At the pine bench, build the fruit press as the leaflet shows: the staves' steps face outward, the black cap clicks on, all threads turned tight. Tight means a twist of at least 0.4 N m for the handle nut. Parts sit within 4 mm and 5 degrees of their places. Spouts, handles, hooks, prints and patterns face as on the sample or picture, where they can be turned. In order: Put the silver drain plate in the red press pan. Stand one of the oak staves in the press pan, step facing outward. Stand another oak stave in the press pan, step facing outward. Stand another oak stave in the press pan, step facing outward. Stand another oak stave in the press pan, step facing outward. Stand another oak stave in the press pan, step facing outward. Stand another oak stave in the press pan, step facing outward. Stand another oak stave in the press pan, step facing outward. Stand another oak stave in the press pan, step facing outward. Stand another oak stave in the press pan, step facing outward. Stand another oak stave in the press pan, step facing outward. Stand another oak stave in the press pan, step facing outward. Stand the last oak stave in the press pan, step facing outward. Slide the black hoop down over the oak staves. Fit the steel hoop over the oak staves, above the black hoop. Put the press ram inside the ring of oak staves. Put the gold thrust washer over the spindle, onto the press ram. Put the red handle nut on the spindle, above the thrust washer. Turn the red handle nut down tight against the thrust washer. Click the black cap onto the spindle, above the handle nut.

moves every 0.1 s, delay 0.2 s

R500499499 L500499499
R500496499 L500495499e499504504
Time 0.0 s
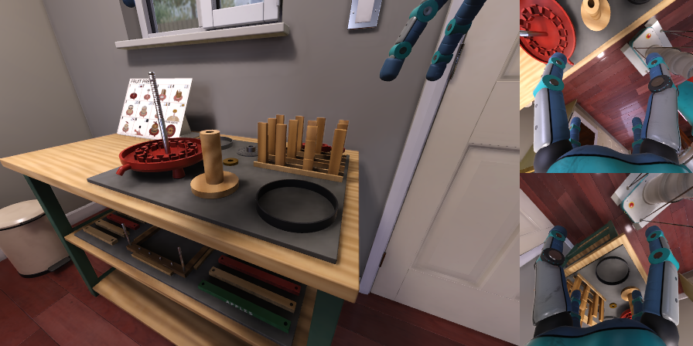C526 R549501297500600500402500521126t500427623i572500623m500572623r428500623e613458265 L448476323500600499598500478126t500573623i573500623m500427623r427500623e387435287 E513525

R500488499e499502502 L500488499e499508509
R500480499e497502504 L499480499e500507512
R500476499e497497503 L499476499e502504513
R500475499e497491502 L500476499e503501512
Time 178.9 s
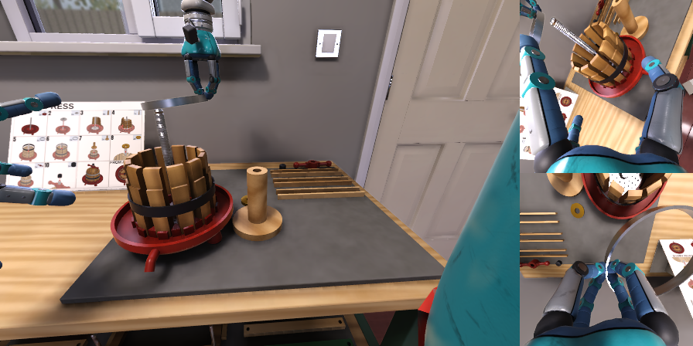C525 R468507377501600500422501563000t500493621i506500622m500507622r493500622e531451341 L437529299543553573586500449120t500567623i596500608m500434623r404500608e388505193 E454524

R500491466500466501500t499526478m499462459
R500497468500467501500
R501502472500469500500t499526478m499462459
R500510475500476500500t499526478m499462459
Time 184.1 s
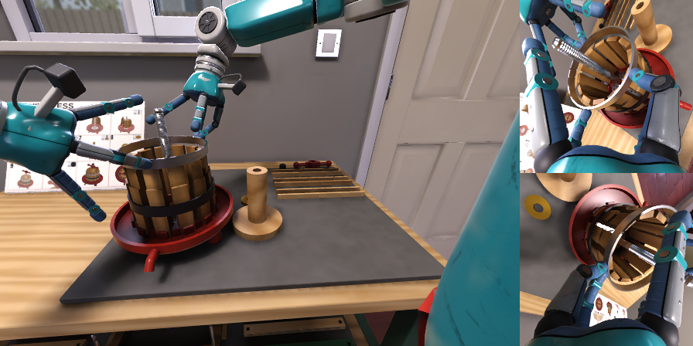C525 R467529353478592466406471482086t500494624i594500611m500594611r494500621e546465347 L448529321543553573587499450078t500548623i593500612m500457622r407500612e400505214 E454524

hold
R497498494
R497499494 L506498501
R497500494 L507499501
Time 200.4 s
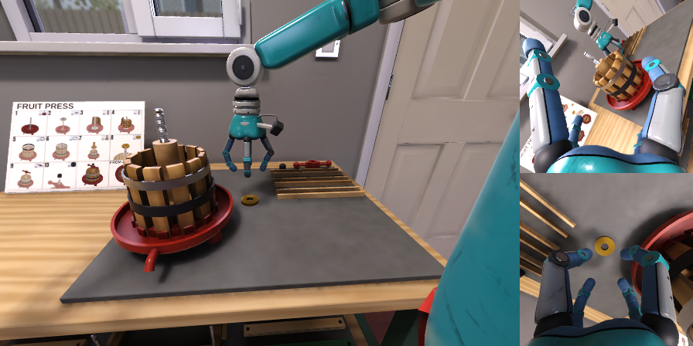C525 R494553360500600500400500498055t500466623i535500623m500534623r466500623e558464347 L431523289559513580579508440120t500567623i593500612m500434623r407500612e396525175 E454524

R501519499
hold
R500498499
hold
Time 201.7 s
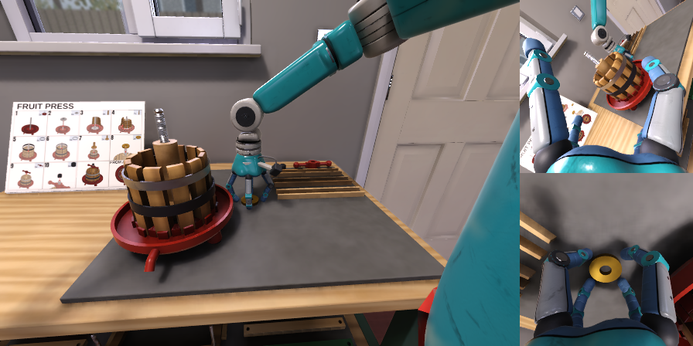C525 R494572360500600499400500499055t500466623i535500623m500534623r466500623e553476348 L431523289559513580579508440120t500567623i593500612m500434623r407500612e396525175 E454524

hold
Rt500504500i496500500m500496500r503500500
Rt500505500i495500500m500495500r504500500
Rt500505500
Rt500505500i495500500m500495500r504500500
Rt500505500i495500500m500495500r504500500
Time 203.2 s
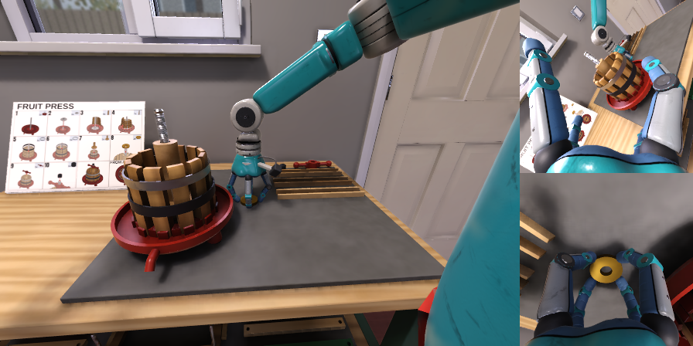C525 R494572361500600500400500499044t500473623i527500623m500530624r469500623e553476348 L431523290559513580579508440120t500567623i593500612m500434623r407500612e396525176 E454524

R501497499m500485495r513500496
R501486499
R500470500m500486496
R500454499501499500500e511475499
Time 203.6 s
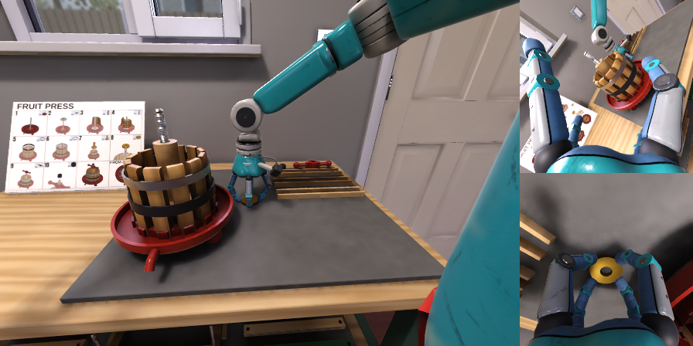C525 R495571360500600499400500499041t500474623i525500623m500529623r471500622e553476348 L431523289559513580579508440120t500567623i593500612m500434623r407500612e396525175 E454524

R501443499500498500500e513469497 Le501501500
R501437499500498500500e515467495
R499435498500498500500e513471494
R492434499500497500500e506473494
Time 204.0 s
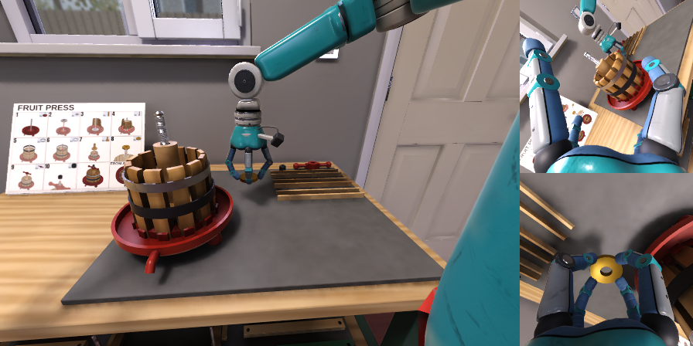C525 R495551361500600500400500497041t500474623i525500623m500529623r471500622e557466348 L431524289559513580579508440120t500567623i593500612m500434623r407500612e396525176 E454524

R483438498499497500500
R466449498499495500500
R452461496500493500500
R446469487500492500500
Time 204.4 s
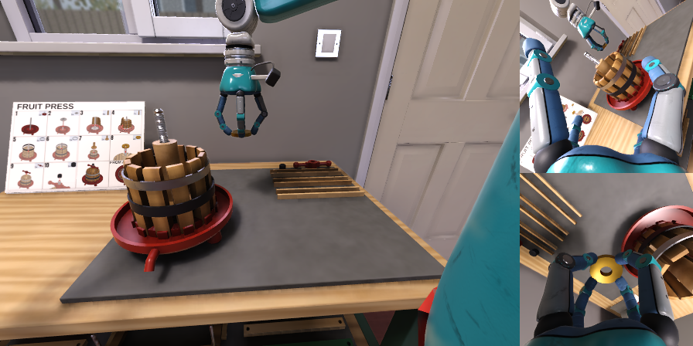C525 R489524361500600500400500493041t500474623i525500623m500529623r471500622e559454345 L431523290559513580579508440120t500567623i593500612m500434623r407500612e396525176 E454524

R448474475500492500500e452490491
R458477460500492500500
R470479450500493500500
R480486455501494501500
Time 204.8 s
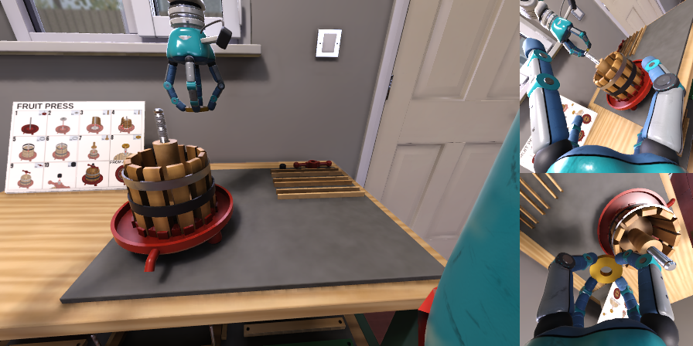C525 R466512353500600500402500481041t500474623i525500623m500529623r471500622e540451343 L431523289559513580579508440120t500567623i593500612m500434623r407500612e396525175 E454524

R487493467501496501500
R494498482500498500500
R499499494
hold
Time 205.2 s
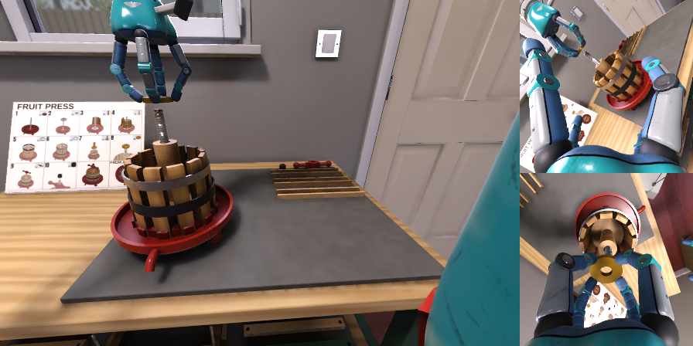C525 R458507336500600501404500473041t500474623i525500623m500529623r471500622e531447340 L431523289559513580579508440120t500567623i593500612m500434623r407500612e396525176 E454524

hold
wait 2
R501499501
hold
hold
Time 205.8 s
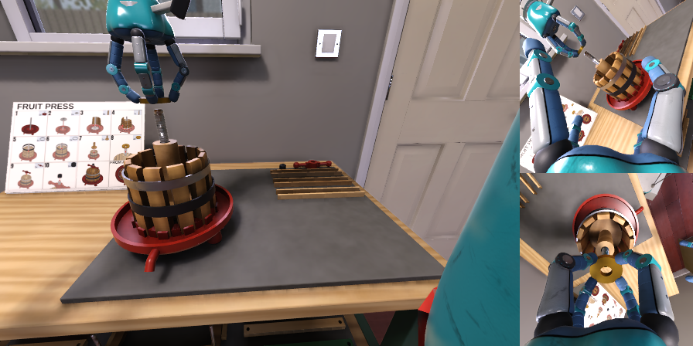C525 R458507336500600500404500473041t500474623i525500623m500529623r471500622e530447339 L431523289559513580579508440120t500567623i593500612m500434623r407500612e396525175 E454524

hold
R501503500500500501500
R500507500
R500508500
R500508500
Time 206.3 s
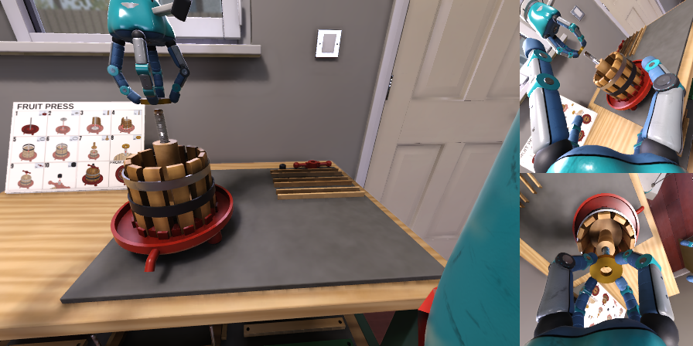C525 R458508336500600500404500473041t500474623i525500623m500529623r471500622e530448340 L431523290559513580579508440120t500567623i593500612m500434623r407500612e396525176 E454524

R501512499e499504501
R501518500e499505501
R500522500
R500524500
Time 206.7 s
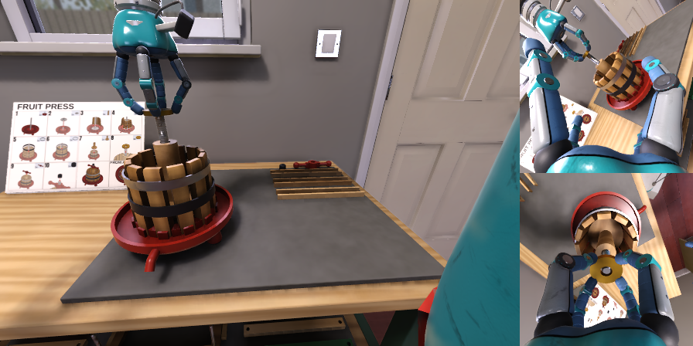C525 R458513336499600500404499473041t500474623i525500623m500529623r471500622e530450340 L431523290559513580579508440120t500567623i593500612m500434623r407500612e396525176 E454524

R501518500
R501511500
hold
R500500500
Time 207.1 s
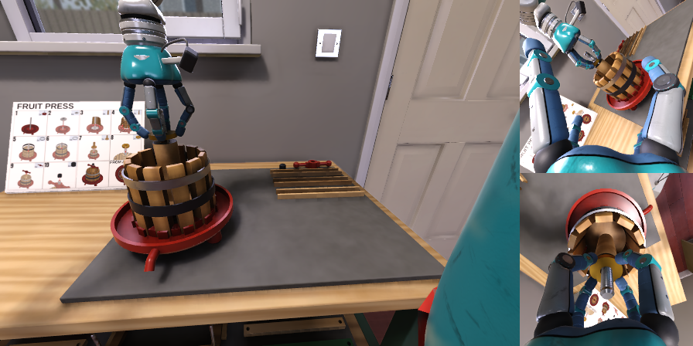C525 R458523336499600500404499473041t500474623i525500623m500529623r471500622e529454341 L431523289559513580579508440120t500567623i593500612m500434623r407500612e396525176 E454524

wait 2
Rt500504499i493500498m500493498r506500499
Rt500501500i499500500m500499500r501500500
Rt500498500i501500500m500501500r499500500
Rt500497500i503500500m500503500r497500500
Rt500496500i503500500m500504500r496500500
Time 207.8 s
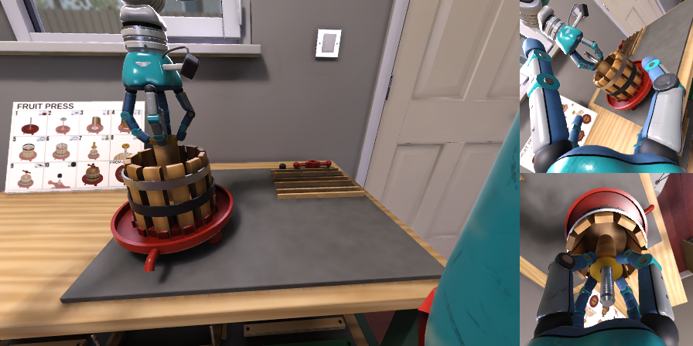C525 R458524336499600500404499473043t500473623i526500623m500529623r470500623e529454341 L431523290559513580579508440120t500567623i593500612m500434623r407500612e396525176 E454524

Rt500494500i507500500m500505500r494500500
Rr497500500
R501499499m500502500r499500500
hold
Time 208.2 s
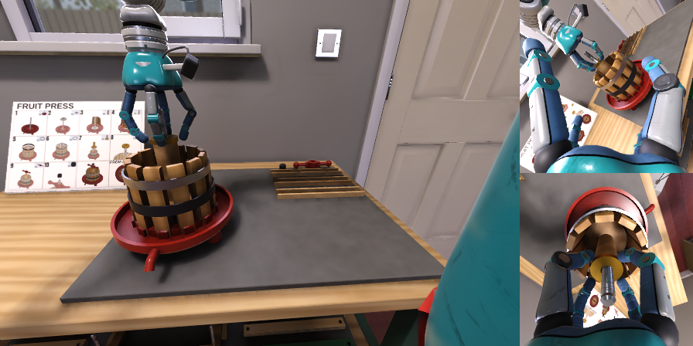C525 R458524336499600500404499473052t500468623i531500623m500533623r466500623e529454341 L431523289559513580579508440120t500567623i593500612m500434623r407500612e396525176 E454524

hold
R501491499
R501479499
R501469499
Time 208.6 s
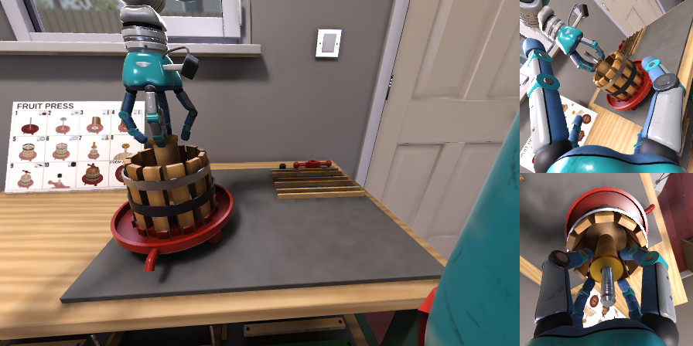C525 R458524336499600500404499473055t500466623i535500623m500535623r465500623e529454341 L431523289559513580579508440120t500567623i593500612m500434623r407500612e396525176 E454524

R501466499
R501466499e502483495
R500466499
R501474499
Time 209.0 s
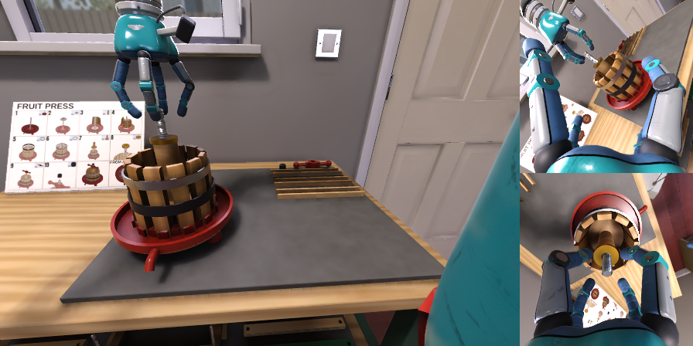C525 R458511336499600500404499473055t500466623i535500623m500535623r465500623e530450341 L431523289559513580579508440120t500567623i593500612m500434623r407500612e396525176 E454524

R501487499
hold
hold
hold
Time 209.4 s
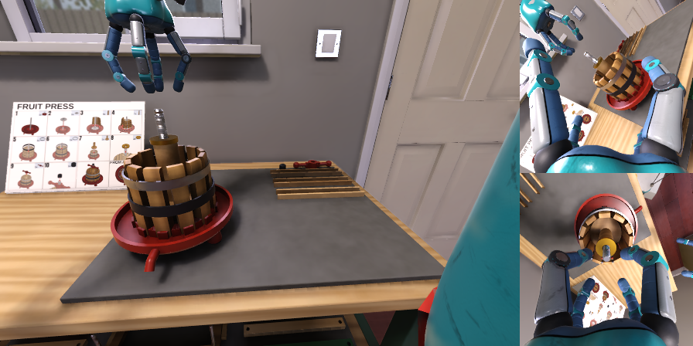C525 R458503336499600500404499473055t500466623i535500623m500535623r465500623e531445339 L431523289559513580579508440120t500567623i593500612m500434623r407500612e396525175 E454524

hold
B500500501
B500500511
B500500528
L500498498 B500500545
R499498498 B500502551
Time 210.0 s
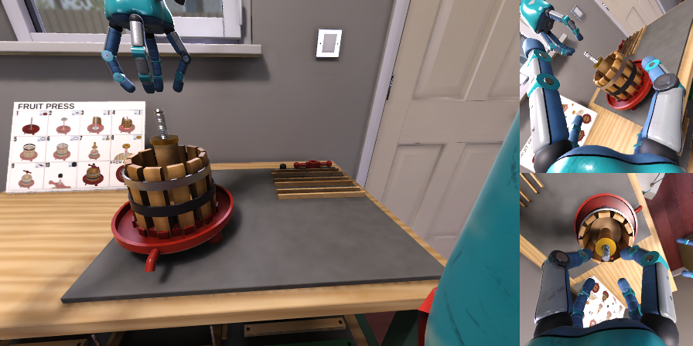C525 R458503336499600500404499473055t500466623i535500623m500535623r465500623e531445339 L431523289559513580579508440120t500567623i593500612m500434623r407500612e396525175 E454524

B500504546
B500505532
R501499501 B500507514
R503499500 L502499500
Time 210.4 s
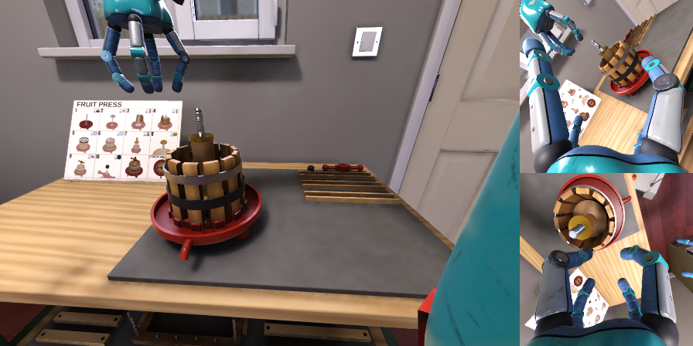C525 R457503336499600500404499473055t500466623i535500623m500535623r465500623e530445339 L430523289559513580579508440120t500567623i593500612m500434623r407500612e396525175 E454524

R503498499
hold
hold
hold
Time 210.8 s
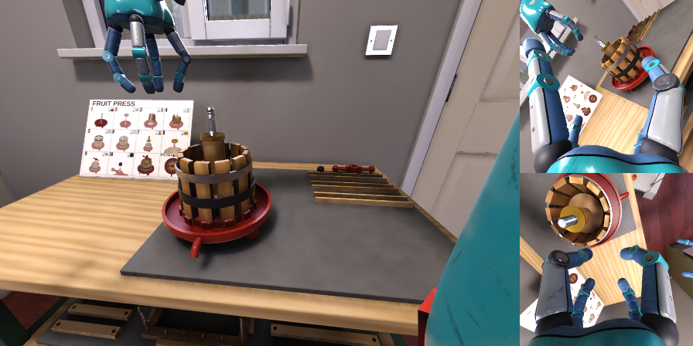C525 R458503336499600500404499473055t500466623i535500623m500535623r465500623e531445339 L431523289559513580579508440120t500567623i593500612m500434623r407500612e396525175 E454524

hold
R505483501t500503500i497500500m500497500r503500500 B500500500
R513472506500499500500t500506499i491500498m500491498r508500499
R530486517500496500500t500503500i497500500m500497500r503500500
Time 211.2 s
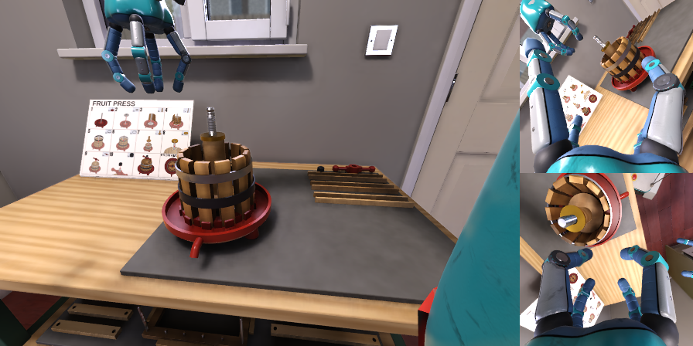C525 R458503336499600500404499473055t500466623i535500623m500535623r465500623e531445339 L431523289559513580579508440120t500567623i593500612m500434623r407500612e396525175 E454524

R548509526500494500500t500507498i490500497m500490497r509500498
R556522531500494500500t500499501i502500501m500502501r499500501e553511512
R555526531500494500500e552510507
R553527529500494500500t500496501r496500501e549511503
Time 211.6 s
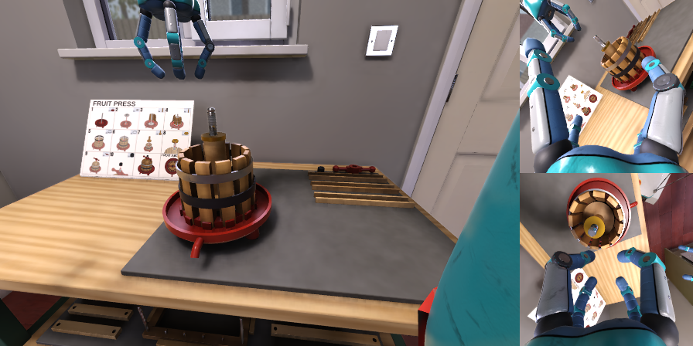C525 R470499343499600500405499468045t500471623i529500622m500529623r471500622e543445342 L431523289559513580579508440120t500567623i593500612m500434623r407500612e396525176 E454524

R554527530500494500500t500498500m500502500e547512500
R554527530500495500500
R554527530501495500500
R553527530501494500500
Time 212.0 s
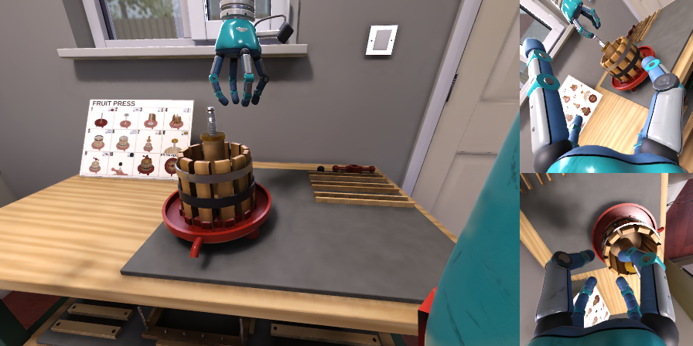C525 R494511357499600500409499460049t500469623i531500623m500531623r469500623e565450343 L431523289559513580579508440120t500567623i593500612m500434623r407500612e396525176 E454524

R554526530500494500500
R554526531500495500500
R553526530500495500500
R553526530501494499500
